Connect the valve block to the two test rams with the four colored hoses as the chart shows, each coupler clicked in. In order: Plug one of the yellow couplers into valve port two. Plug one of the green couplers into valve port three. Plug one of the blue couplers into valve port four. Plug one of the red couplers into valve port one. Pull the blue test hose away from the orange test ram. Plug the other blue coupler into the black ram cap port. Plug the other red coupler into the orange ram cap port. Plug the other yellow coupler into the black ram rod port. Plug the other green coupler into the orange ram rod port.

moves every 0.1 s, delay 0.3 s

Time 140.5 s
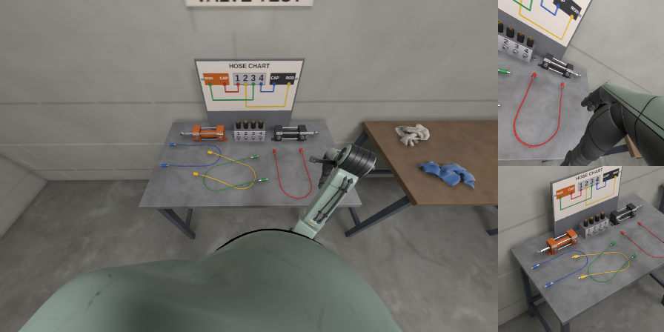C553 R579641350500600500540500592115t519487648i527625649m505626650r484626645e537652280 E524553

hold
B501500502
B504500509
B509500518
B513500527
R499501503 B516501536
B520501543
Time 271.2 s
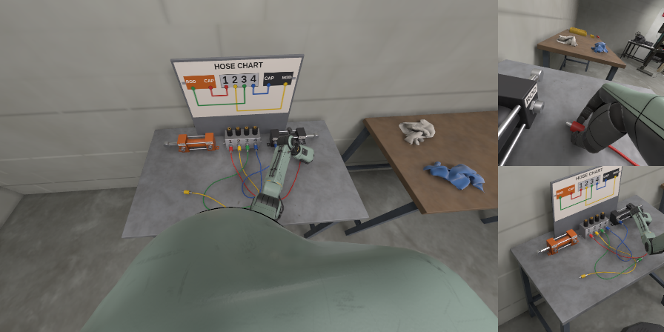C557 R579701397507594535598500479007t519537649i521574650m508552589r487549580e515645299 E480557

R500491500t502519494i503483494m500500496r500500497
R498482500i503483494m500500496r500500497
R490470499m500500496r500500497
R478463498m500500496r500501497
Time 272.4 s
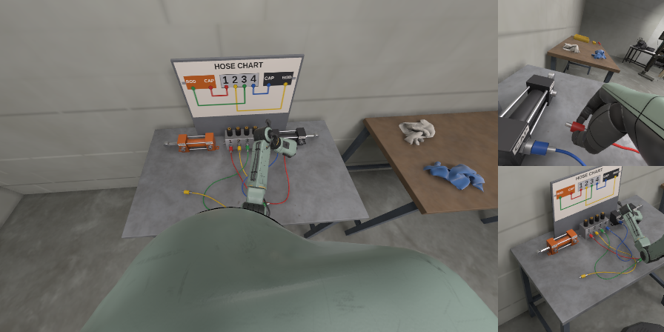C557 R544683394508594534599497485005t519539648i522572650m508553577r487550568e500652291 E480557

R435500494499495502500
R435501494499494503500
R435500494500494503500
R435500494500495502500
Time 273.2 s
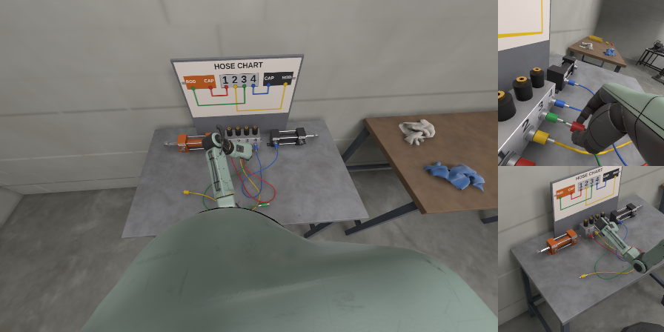C557 R486683389500594534600500501005t519539648i522572650m508554577r487551567e481653286 E480557

R439504500499497500500
R446508505
R463512511500499501500
R479514515
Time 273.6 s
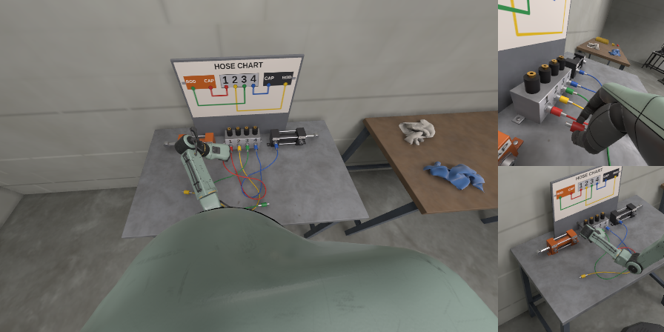C557 R461684387499594534600499506005t519539648i522572650m508554577r487551567e472650288 E480557

R491512515
R497509513t505518495m500501499r500501500
R500507509
R500504505
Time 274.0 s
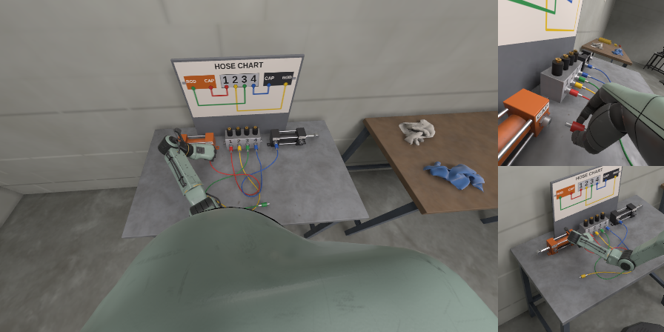C557 R444689391499594533600499508005t519539648i522572650m508554577r487551567e463644294 E480557

R500502502
hold
hold
R500500502499500500500
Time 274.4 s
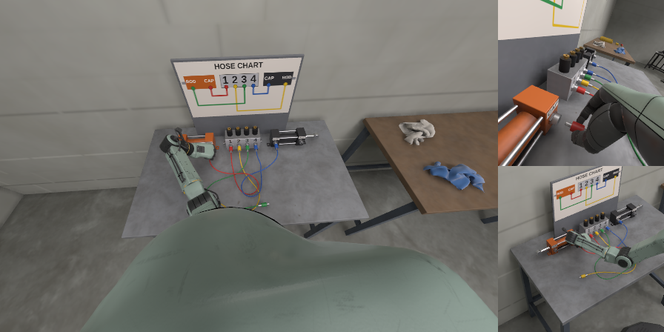C557 R443692395498594533600500508005t519539648i522572650m508555576r487552567e461641298 E480557

R500499504498501500500
R500499505
R499499506499501500500
R499500506
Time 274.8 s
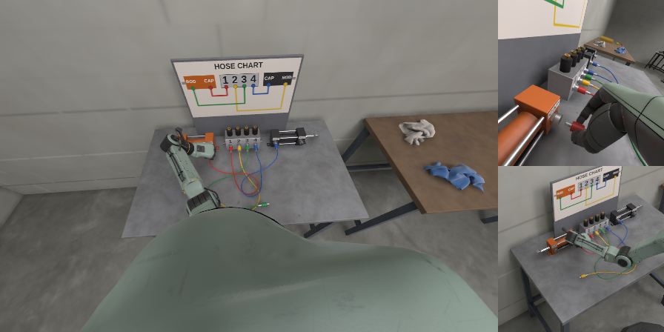C557 R443692396498595532600500508005t520539648i522572650m508555576r487552567e461640299 E480557

R499499506
R500500504
R500499504
hold
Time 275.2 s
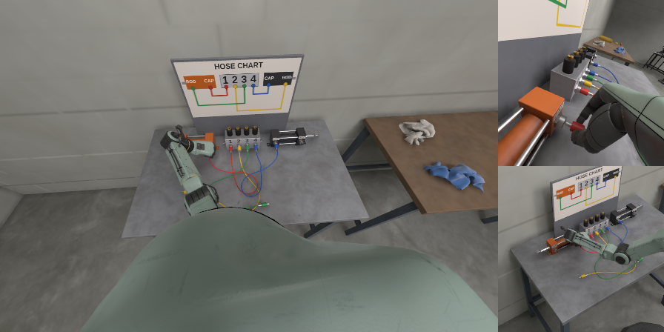C557 R443692398498595531600500507005t520539648i522572650m508555576r487552567e460637302 E480557

hold
hold
R500500503t505522492i503479492
R499500505t505523492i503478492
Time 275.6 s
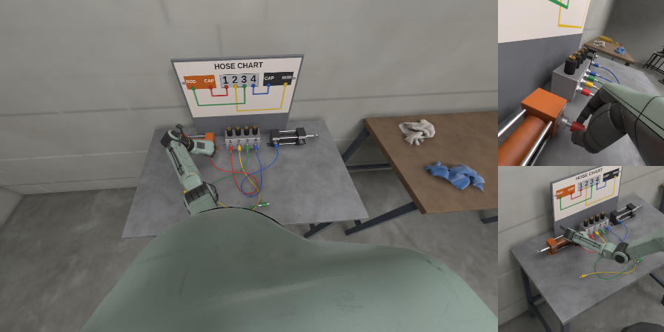C557 R443692400498595531600500507005t519539648i522572650m508555576r487552567e459636303 E480557

R499500505
R498500505t507523492
R498500505i504477491
hold
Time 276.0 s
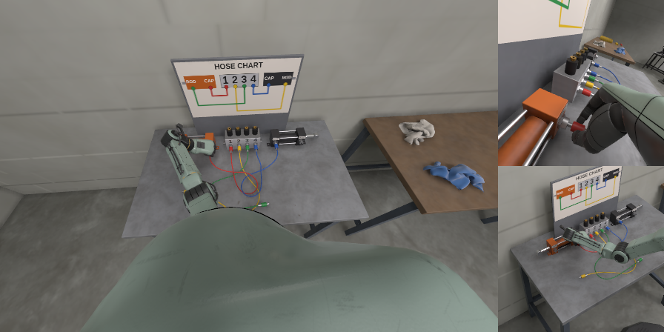C557 R442692401498595531600500507005t518540648i521573650m508555576r487552567e459636304 E480557

R499500503500500501500
hold
hold
R500500502t505517495i503482494
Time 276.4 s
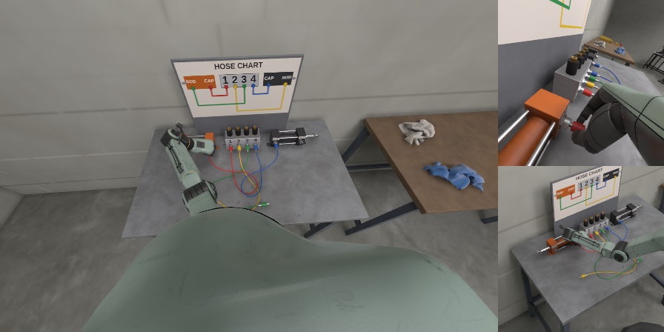C557 R442692401498595531600500506005t519540648i521573650m508555576r487552567e458635305 E480557

R500500501t502506499i501494499
R500500500t500499500i500501500
hold
R500501499t500499500
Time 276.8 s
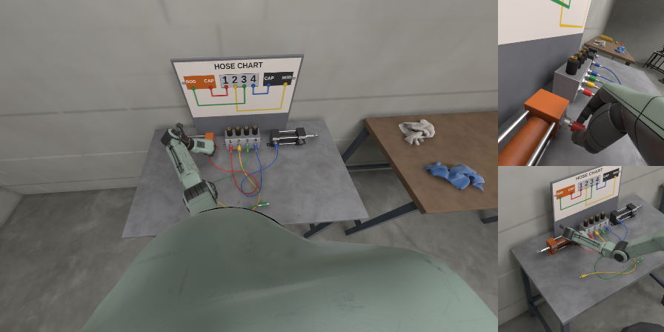C557 R442692401498595531600501506005t519539648i521573650m508555576r487552567e459635305 E480557

R500500498i500500499
R501501494t500497500i499502500
R501502491500499500500i499503500
R501502490
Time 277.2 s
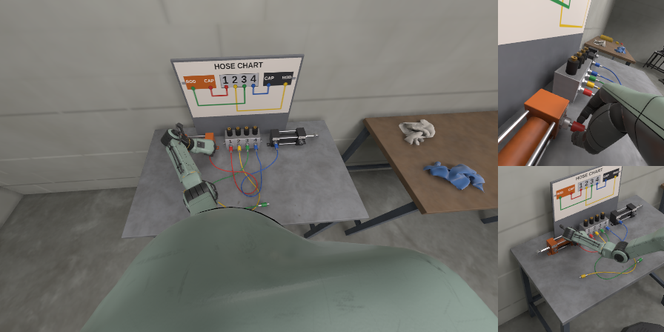C557 R442692401497595531600501506008t519538648i521575650m508555576r487552567e459635304 E480557

R501502491500499500500m500500502r500498504
R501502494t501499500m500498508r500497507
Rm500499505r500497508
Rt501499500m500499508r500499507
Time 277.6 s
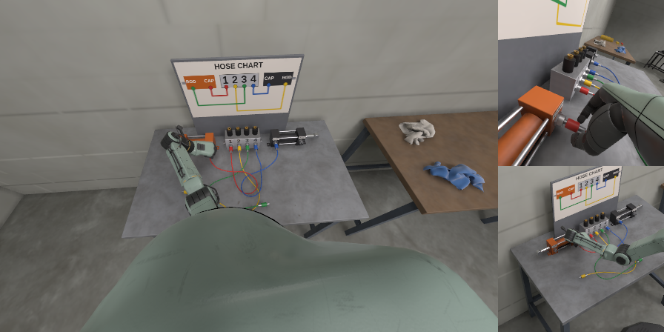C557 R443693397497595531600501508012t518535648i520578650m508554576r487551568e461639300 E480557

Rm499501505r500500505
Rt500501500i500498500m499500507r500500504
Rt500504500i501495500
Ri501495500
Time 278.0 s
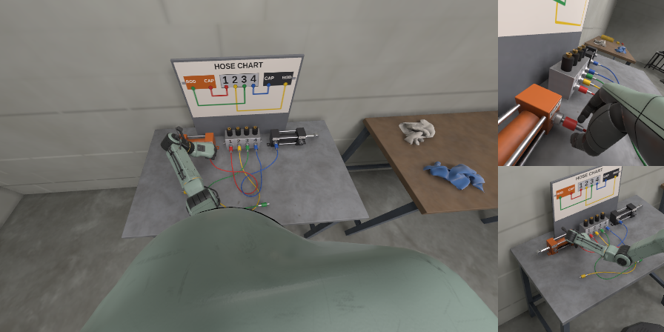C557 R443693396497595531600501508012t519534648i520578650m508553584r487548577e461639299 E480557

Rt500504500i501494500
Rt500503500i500495500
Rt500503500i500495500
Rt500503500i500500499
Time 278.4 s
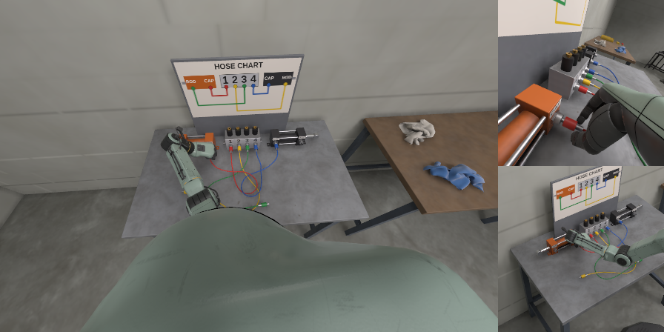C557 R443693396497595531600501508006t520538648i521573650m508553589r487548580e461639300 E480557

Rt500504500
Rt500499500i500497499
Rt501507498i502488498m500499499r500500498
Rt502511496i503483495m500500496r500500496
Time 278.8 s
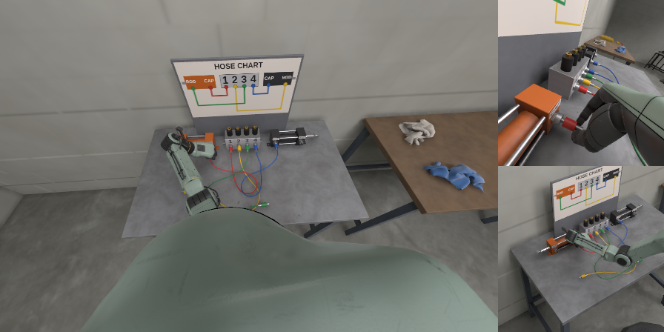C557 R443693396497595531600501508002t520541649i521572650m508553589r487548580e461639300 E480557

Rt501512496
Rt501515495i502484494m500500496r500500496
R498499503t501517494i503482493m500500496r500500497
R498499505t502520493i504480492r500500497
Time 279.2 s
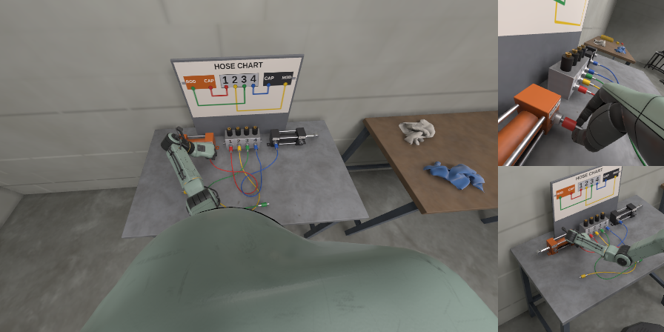C557 R443693396497595531600501508000t520542648i522568650m508553587r487548577e461640300 E480557

R497499507t502522492i504476490m500500496r500500497
R495499509t503524490i505473488m500500496r500501497
R493498512t502524490i502471486r500501497
R491497516m501500497r500501497
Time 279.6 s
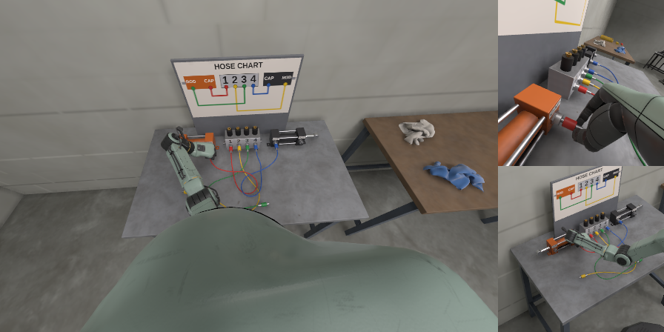C557 R443693396497595530600500507000t520544647i523568650m508553582r487548573e460639301 E480557

R492499513501498500500t503524490i504470486m501501497
R494499511r500501498
R494498510
hold
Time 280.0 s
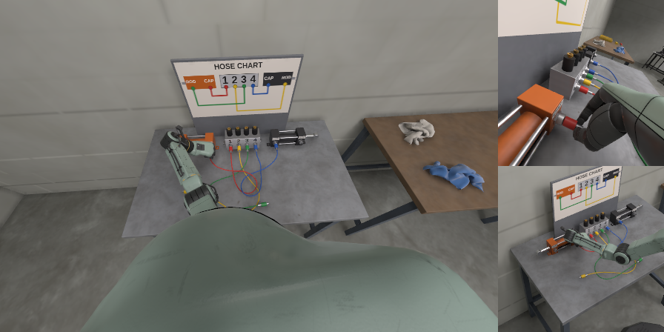C557 R442693398498596530600500507000t519546647i521570650m508553578r487550569e459637303 E480557

Rt504524490r499502499
hold
R495499509
R497499506
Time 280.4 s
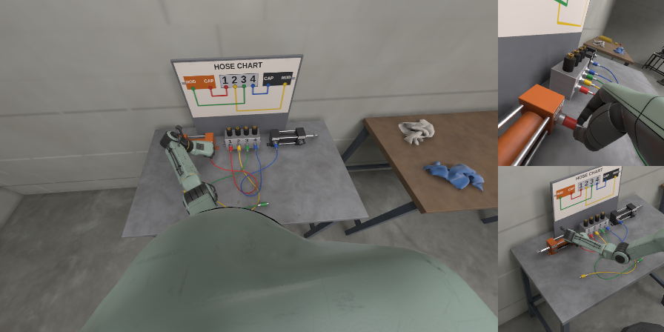C557 R441693399498595530600500507000t519546647i521570650m509554576r487551568e458636304 E480557

R500499502
R501499499
R502500497
hold
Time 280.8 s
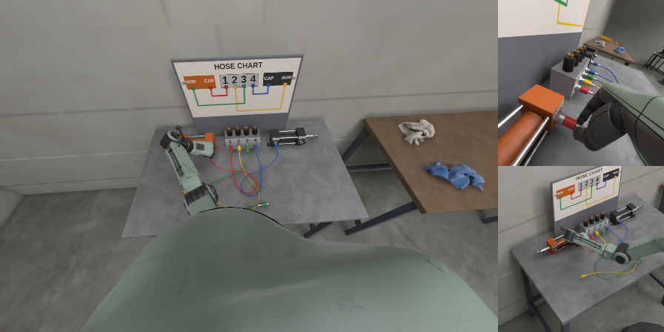C557 R442693398498595530600500507000t520546647i522570650m509554576r486552567e459638302 E480557

R501499498
hold
hold
R500499499
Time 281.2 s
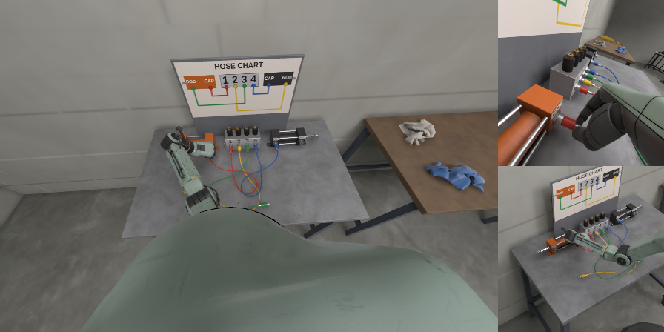C557 R443693397497595531600500508000t521546647i523569650m509554576r486552567e461639300 E480557

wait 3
Rt501522491i503474489
Rt500509497i501489496
Rt500499500i499500500
Ri499500500
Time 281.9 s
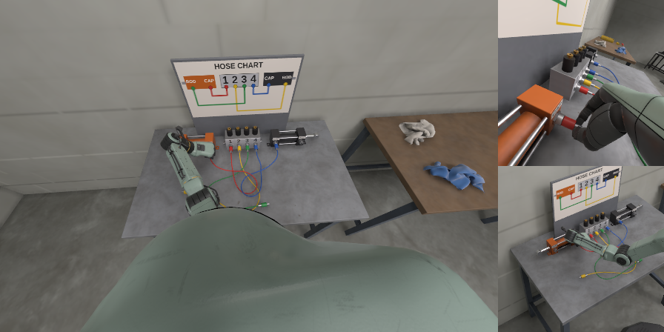C557 R443693397497595531600500508000t521545647i523569650m509554576r486552567e461639300 E480557

R500500500i499501500
Rt499500500
Rt499498499i499502499
Rt499493500i499506499m500499503r500499502
Rt499489501i498511499m500499507r500499506
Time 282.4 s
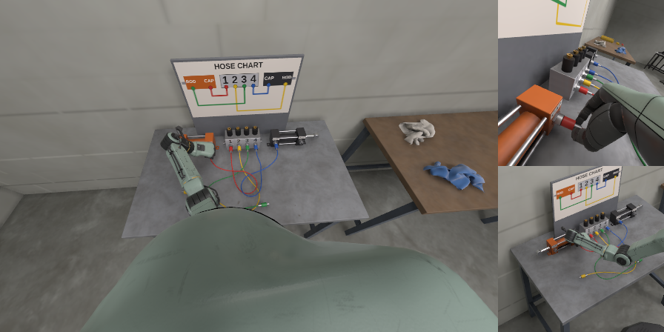C557 R443693397497595531600500508000t521543648i523571651m509554576r486552567e461639300 E480557

Rt499489501i498510500m499500507
Rm499500507r500499506
Rm499499506r501499506
Rr501498505
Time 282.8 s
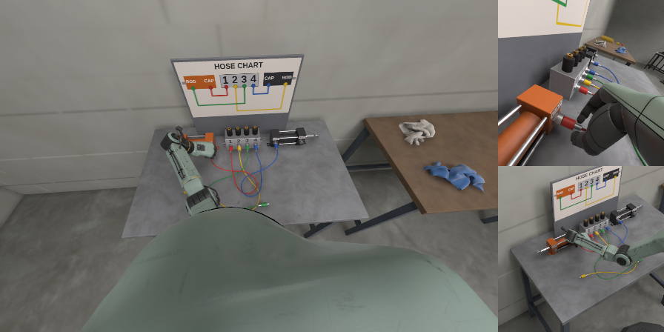C557 R443693397497595531600500508014t520534648i521581650m509553582r486551572e461639300 E480557

Rm500500503r501498504
hold
hold
Rm500500501
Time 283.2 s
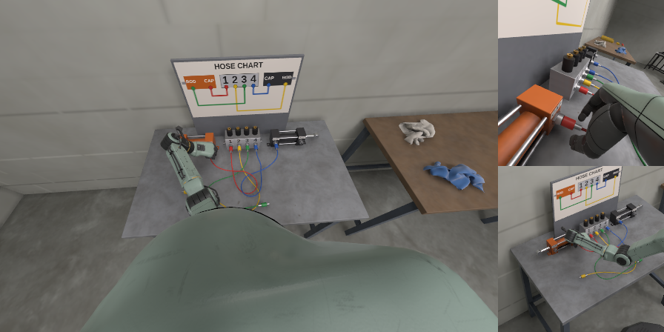C557 R443693397497595531600500508018t520530648i520583650m508552588r487548579e461639300 E480557

R500494497
R501487492
R499481482500498500500
R496478472499495500500
R494481467499490500500
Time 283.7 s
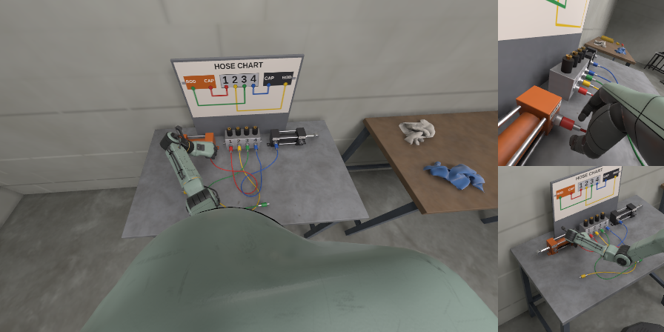C557 R443690395497595531600500508018t520530648i520583650m508552589r487548579e461640298 E480557

R493489466499482500500
R493495466499477499500
R491498464501474498500
R489500461503471498500
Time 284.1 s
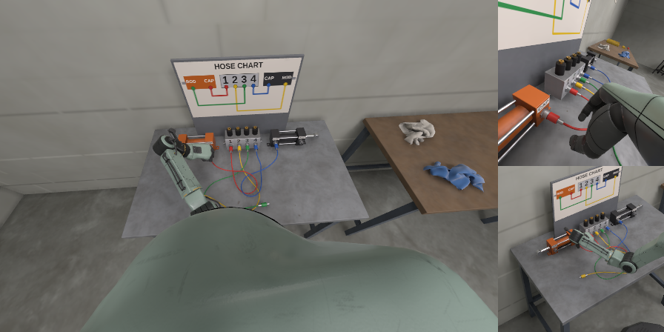C557 R441682383493595530598501521018t520530648i520583650m508552589r487548579e464646290 E480557

R488501460504470497500
R488501460504469496500
R489502461501469498500
R489502462498469501500
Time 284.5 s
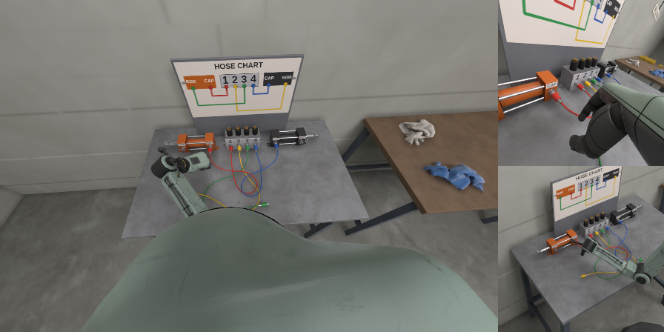C557 R436681367484595527581497558018t520530648i520583650m508552589r487548579e474657271 E480557

R490503464497469505500
R490504465496470507500
R490505464498476507500
R489509465500482506500
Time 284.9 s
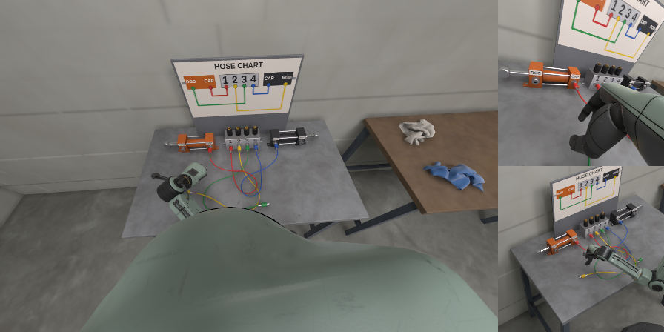C557 R431682349475595518546495589018t520530648i520583650m508552589r487548579e488662254 E480557

R492513478500489504500
R496514494
R499510501
hold
